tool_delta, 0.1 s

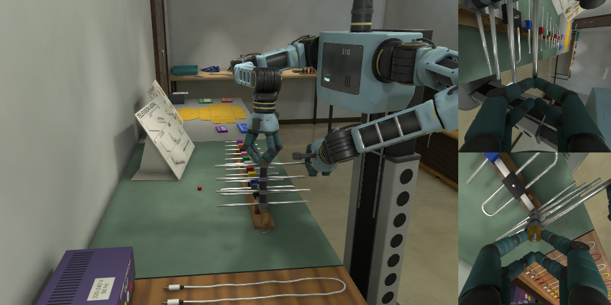R 85 366 996, -4 100 -8, 86 0 -51, 16, tips 18 -16 130, 19 16 130, -19 5 127, -19 -4 126. L 240 382 1010, -7 50 86, -4 -87 50, 0, tips 19 6 130, 19 -8 130, -19 -7 130, -19 7 130. Base. Camera 579, 0 33 94, 100 1 0

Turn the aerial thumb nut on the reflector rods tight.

R500498500501500515485t500531482i499454463m500467473r500532473 L500500500t500497499i500504499m500503498r500497499 B500500500
